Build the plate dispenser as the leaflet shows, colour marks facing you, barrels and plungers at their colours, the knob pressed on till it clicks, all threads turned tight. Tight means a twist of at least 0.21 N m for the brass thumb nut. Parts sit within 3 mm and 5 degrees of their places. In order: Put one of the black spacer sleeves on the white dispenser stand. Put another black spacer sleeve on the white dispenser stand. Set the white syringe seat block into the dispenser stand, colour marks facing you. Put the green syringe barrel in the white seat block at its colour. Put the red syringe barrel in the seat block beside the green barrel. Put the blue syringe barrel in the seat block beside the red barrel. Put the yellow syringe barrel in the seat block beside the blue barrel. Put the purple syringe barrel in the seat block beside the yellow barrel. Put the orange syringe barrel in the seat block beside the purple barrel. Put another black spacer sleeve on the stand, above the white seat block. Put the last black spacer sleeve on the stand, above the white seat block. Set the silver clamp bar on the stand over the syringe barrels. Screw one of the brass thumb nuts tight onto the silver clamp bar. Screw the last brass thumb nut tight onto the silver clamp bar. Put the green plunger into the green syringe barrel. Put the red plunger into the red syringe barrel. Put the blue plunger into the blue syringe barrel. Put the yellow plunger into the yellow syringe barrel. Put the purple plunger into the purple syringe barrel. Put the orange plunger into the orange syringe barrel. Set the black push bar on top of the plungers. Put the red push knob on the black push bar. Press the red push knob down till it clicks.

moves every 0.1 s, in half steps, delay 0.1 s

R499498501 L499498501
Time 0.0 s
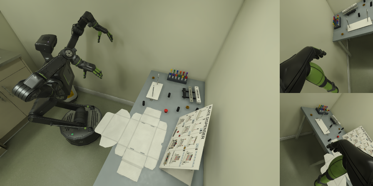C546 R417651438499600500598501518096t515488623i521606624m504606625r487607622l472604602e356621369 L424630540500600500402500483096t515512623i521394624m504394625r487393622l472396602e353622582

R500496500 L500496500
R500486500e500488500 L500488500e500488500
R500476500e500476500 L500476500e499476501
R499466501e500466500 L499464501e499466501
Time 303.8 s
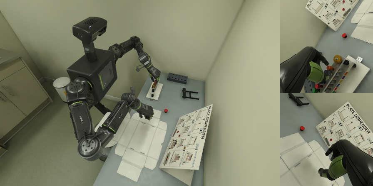C546 R513680371499600500600501502027t515517624i515576625m506543574r490540566l479539559e451639303 L537680461517598512424505564010t516470624i516434625m507455563r490457556l478458551e491634546

L534474498500492503500m500502507r500502506l501502505
L562490497497488506500i499499500m499502508r501504505l500502504e531510477
L588504496496484504500m500502504r500502505l501502506e538512473
L602512498494482503500t499501500m500501503r500499503
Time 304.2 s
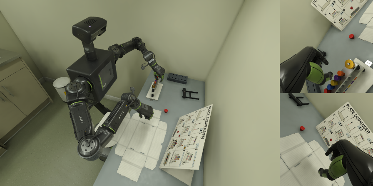C546 R513680371499600500600501502027t515517624i515576625m506543574r490540566l479539559e451639303 L550678461513598512418504557013t516473624i515433625m506457571r490460562l478460555e498636541

L605514497493480505500m500500502r500499503l501500504
L605516497493480505500r500500502l500500502
L607518497494480503500l500500502
L608518500494480503500m500499501r500501501
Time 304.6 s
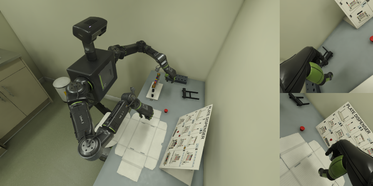C546 R513680371499600500600501502027t515517624i515576625m506543574r490540566l479539559e451639303 L574682460506599508410502544013t515474624i515432625m506458573r490459565l478461559e507641532

L606520502494480503500m500499501
L605524503493480502500
L602530503493480502500
L592538505493480502500
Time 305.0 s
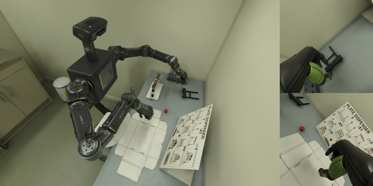C546 R513680371499600500600501502027t515517624i515576625m506543574r490540566l479539559e451639303 L600689461501600503404500528014t515474624i515432625m507457574r490460566l478461560e517646519

L575544506494482500500e528512442
L547544505496486499500
L520536502497492497500
L504520501499496499500
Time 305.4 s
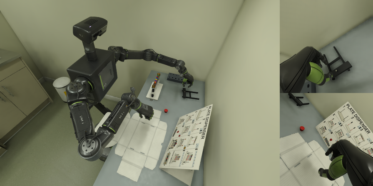C546 R513680371499600500600501502027t515517624i515576625m506543574r490540566l479539559e451639303 L609698461500600500402500520014t515474624i515432625m507457574r490460566l478461560e521649510

hold
hold
L499498499
hold
hold
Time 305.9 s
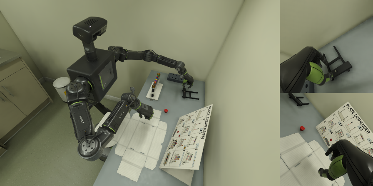C546 R513680371499600500600501502027t515517624i515576625m506543574r490540566l479539559e451639303 L609698461500600500402500520014t515474624i515432625m507457574r490460566l478461560e521649509

Lt500504501i500494501m499500504
L497496500t500516502i500482502m499495523
Lt500529501i505470501m498472544
Lt501530499i506470498m497448546
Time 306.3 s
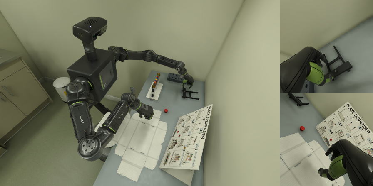C546 R513680371499600500600501502027t515517624i515576625m506543574r490540566l479539559e451639303 L609698461500600500402500520051t515494626i517409627m504445608r490460566l478461560e521649509

Lt500525497i507480497m498445529
Li505490497m503464508
Li503496499m503481500
hold
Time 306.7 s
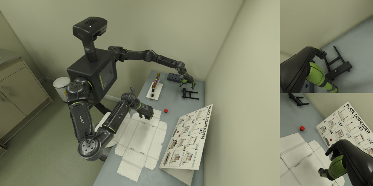C546 R513680371499600500600501502027t515517624i515576625m506543574r490540566l479539559e451639303 L609698461500600500402500520096t515512623i523394624m506396625r490460566l478461560e521649509

L497498500
L497506500
L497518500t500490501i500505501m500506499
L499530499t500483502i500512501m500512500
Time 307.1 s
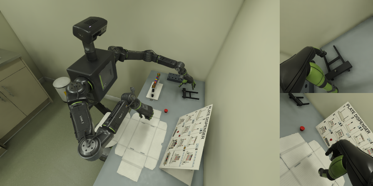C546 R513680371499600500600501502027t515517624i515576625m506543574r490540566l479539559e451639303 L609701461500600500402500520096t515511623i523395625m506395625r490460566l478461560e521650509

L499536499i500513501m500512500
L497532500t500488500i500512500m500513500
L497522500t500489500i500511500m500512500
L497512500t500488500i500511500m500512500
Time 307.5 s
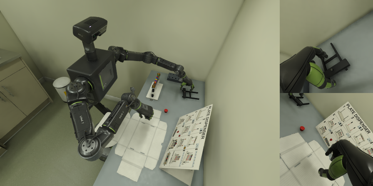C546 R513680371499600500600501502027t515517624i515576625m506543574r490540566l479539559e451639303 L609708461500600500402500520066t515493625i523412626m506411625r490460566l478461560e520653508

Lt500488500i500511500m500512500
Lt500490500i500511500m500512500
Lt501500500i500501500m500501500
Lt501495499i500503499m500503499r500500499l501500498
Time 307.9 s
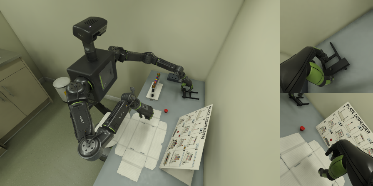C546 R513680371499600500600501502027t515517624i515576625m506543574r490540566l479539559e451639303 L609709461500600500402500520042t515481625i523424626m506424625r490460566l478461560e520653508

Lt500501500i500502500m500501500r500500501l501500500
Lt500495499i500505499m500505499r500500499l500500499
Lt500499500i500502500m500502500r500500501l500500501
Lt500497500
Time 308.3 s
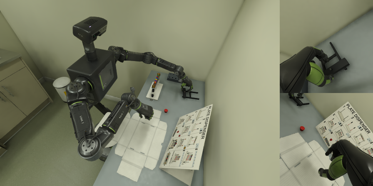C546 R513680371499600500600501502027t515517624i515576625m506543574r490540566l479539559e451639303 L609708461500600500402500520037t515479624i523426625m506426625r490460566l479461559e520653508

L497500500t500500501i500501501m500501501
L497510500t500497499i500501500m500502500
L499520499500498500500t500501500m500502500
L499526499i500501500
L497526500t500497500i500504500m500504500
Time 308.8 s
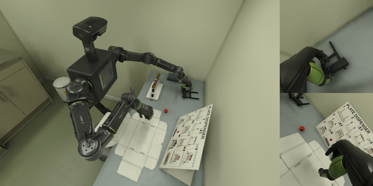C546 R513680371499600500600501502027t515517624i515576625m506543574r490540566l479539559e451639303 L609712461500600500402500519035t515477624i523427625m506428625r490460566l479461560e520655506

L497518500t500496500
L497508500i500505500m500504500
Lt500496500i500504500m500504500
L497498500i500504500m500504500
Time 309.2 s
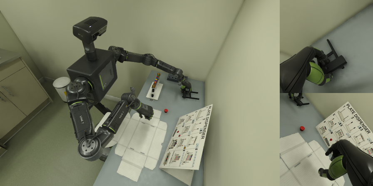C546 R513680371499600500600501502027t515517624i515576625m506543574r490540566l479539559e451639303 L609716461500600500402500519026t515474624i523432625m506432625r490460566l479461560e520656506

Lt500497500i500505500m500504500
Lt500496500m500504500
Lt499500500i501500500m501500500
L497492500t500494498i500502499m500502499r500500499l500500499
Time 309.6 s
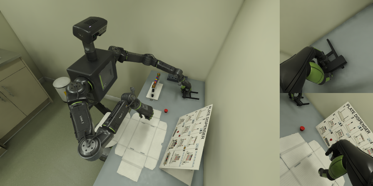C546 R513680371499600500600501502027t515517624i515576625m506543574r490540566l479539559e451639303 L609716461500600500402500519022t515473625i524435626m506435625r490460566l479461560e520656506

L497476500t501487496i499505498m500504498r500500497l501500497
L492456500500502500500t502483495i499508498m499508497
L479436502499504499500r500500497e497472533
L461426508500504500500i499508498m500508497r500500497l501500497
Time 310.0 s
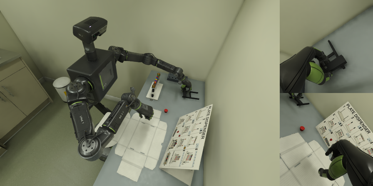C546 R513680371499600500600501502027t515517624i515576625m506543574r490540566l479539559e451639303 L608710461500600500402500520020t515471624i524435625m506435625r490460564l479461557e519653510

L438428512500506500500
L421434513500506500500r500500497
L410444516499506501500r500500497l500500498
L405448516499506501500
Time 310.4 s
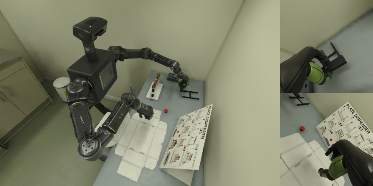C546 R513680371499600500600501502027t515517624i515576625m506543574r490540566l479539559e451639303 L594695464501600500403501524020t516471624i524436625m507436625r490460560l480461555e512647525

L403454515501506501500
L402458514500506503500r500499498l500499498
L400460515499506501500
L397462515499506501500
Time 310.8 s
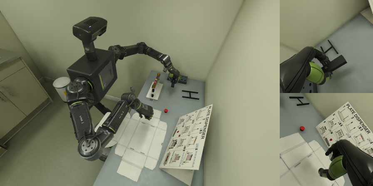C546 R513680371499600500600501502027t515517624i515576625m506543574r490540566l479539559e451639303 L573685467501600499404501528020t516471624i524436625m507436625r490460558l479460552e501640538

L396464514500506503500
L402468514500506503500r499499499l500499499
L409472512501506501500
L421482510
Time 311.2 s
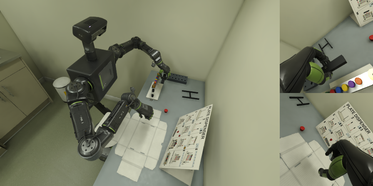C546 R513680371499600500600501502027t515517624i515576625m506543574r490540566l479539559e451639303 L551678471501600500405501532020t516471624i524436625m507436625r490459557l479459551e489632547

L445496507499504501500m499508497r500498499l500499500
L468506503
L486504501
L494500500
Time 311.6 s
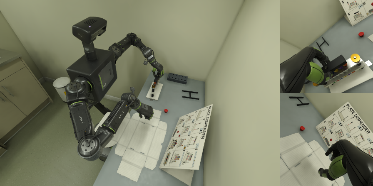C546 R513680371499600500600501502027t515517624i515576625m506543574r490540566l479539559e451639303 L541678472501600499406501535020t516471624i524436625m506436625r490457556l478458551e483628550

hold
hold
L497500500501500496500
L497504500502500491500
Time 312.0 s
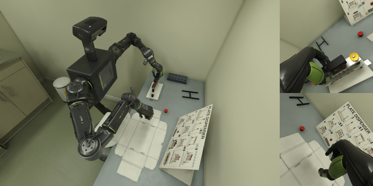C546 R513680371499600500600501502027t515517624i515576625m506543574r490540566l479539559e451639303 L541678472502600500406502535020t516471624i524436625m506436625r490457556l478458551e483628550

L497504500
L499504499
L499506499
L499506499
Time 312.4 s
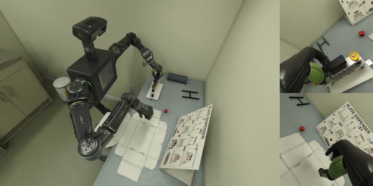C546 R513680371499600500600501502027t515517624i515576625m506543574r490540566l479539559e451639303 L541680472504600500406504535020t516471624i524436625m506436625r490457556l478458551e483628550

L497506500
L496504499
hold
hold
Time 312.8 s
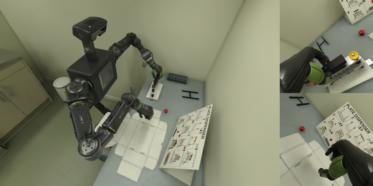C546 R513680371499600500600501502027t515517624i515576625m506543574r490540566l479539559e451639303 L541681472504600500406504535020t516471624i524436625m506436625r490457556l478458551e483628550

hold
Lt501492498i499504499m500504499
Lt501500500i500500501m500501500
L497496500t500502500i500498500m500498500
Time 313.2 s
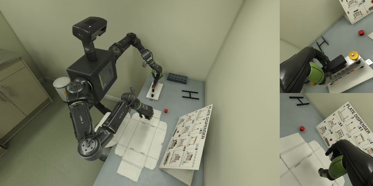C546 R513680371499600500600501502027t515517624i515576625m506543574r490540566l479539559e451639303 L541681472504600500406504535021t516471624i523435626m506435625r490457556l478458551e483629550

L497492500t500504500i500496500m500496500
L497480500t499506500i500493499m500493500r500501502l500501501
L499466499499502499500t499502500i500498500m500498500l500500503
L501452493500512500500t499506500i500494500m500494500r500502506l500501504
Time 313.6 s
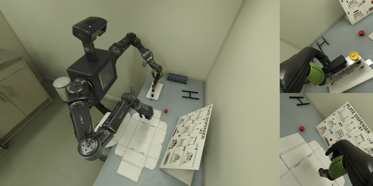C546 R513680371499600500600501502027t515517624i515576625m506543574r490540566l479539559e451639303 L541678472504600500406504535030t515476624i523430625m506430625r490458557l478459551e482628551

L505448483500524500500r500501504l501503504
L514466464500530500500l501502505
L523492451500532500500r500500502l500500503
L527514443501532501500r500500502l500499503e556532467
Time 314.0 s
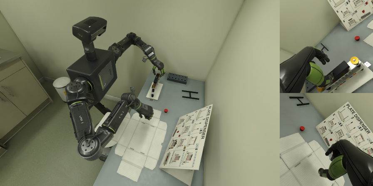C546 R513680371500600500600501502027t515517624i515576625m506543574r490540566l479539559e451639303 L543670467504600499414504551039t515480624i523426625m506426625r490459561l478461557e488631547

L527526441500534500500r500500502l500500502e552528466
L525532442500536500500r500500502
L524534444500536500500r500500502
L523534445500534500500r500500502
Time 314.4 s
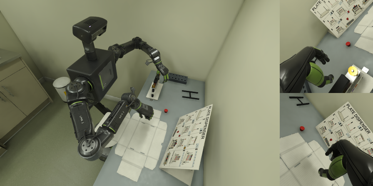C546 R513680371499600500600501502027t515517624i515576625m506543574r490540566l479539559e451639303 L551677452503600499433503575040t515481624i523426625m506426625r490459564l478461559e500638539

L523536445500534500500l501500500
L521538444500536500500r500501501
L518536441500536500500
L513538441500534500500
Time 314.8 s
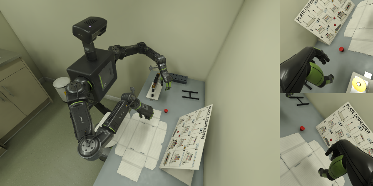C546 R513680371499600500600501502027t515517624i515576625m506543574r490540566l479539559e451639303 L556685441502600499453502588040t515481624i523426625m506426625r490460566l479461559e509645529

L508538443500534500500
L506540443500536500500
L504542445501536499500
L501542445501536499500
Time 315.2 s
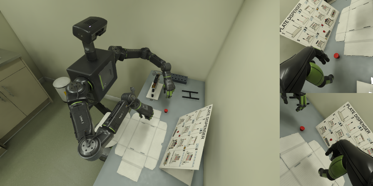C546 R513680371499600500600501502027t515517624i515576625m506543574r490540566l479539559e451639303 L558696427501600499482501598040t515481624i523426625m506426625r490460566l479461559e516652516

L500542443500536500500
L500542443500534500500
L499540448501532499500
L498532458501528499500
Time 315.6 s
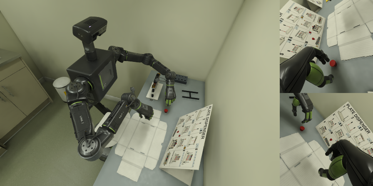C546 R513680371499600500600501502027t515517624i515576625m506543574r490540566l479539559e451639303 L559704416500600499505501600040t515481624i523426625m506426625r490460566l479461559e521657501

L498520469500520500500
L499508483500510500500
hold
L499498501
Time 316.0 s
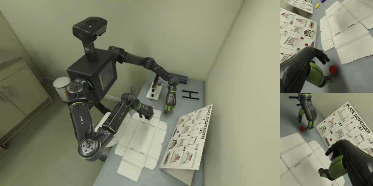C546 R513680371499600500600501502027t515517624i515576625m506543574r490540566l479539559e451639303 L559709410500600500518500598040t515481624i523426625m506426625r490460566l479461559e522659495

L497498503499500499500
hold
hold
hold
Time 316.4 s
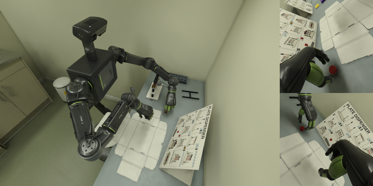C546 R513680371499600500600501502027t515517624i515576625m506543574r490540566l479539559e451639303 L559709410501600499518501598040t515481624i523426625m506426625r490460566l479461559e522659495

hold
L499498501
L500498503
hold
L499498501
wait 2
L496508499
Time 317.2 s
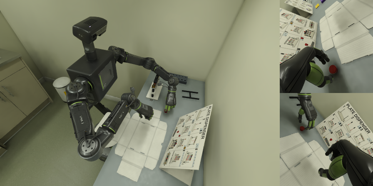C546 R513680371499600500600501502027t515517624i515576625m506543574r490540566l479539559e451639303 L559709410501600499518501598040t515481624i523426625m506426625r490460566l479461559e522659495

L494518500
L494528500e498506496
L497530500t500496500i500505500m500505500
L499522501
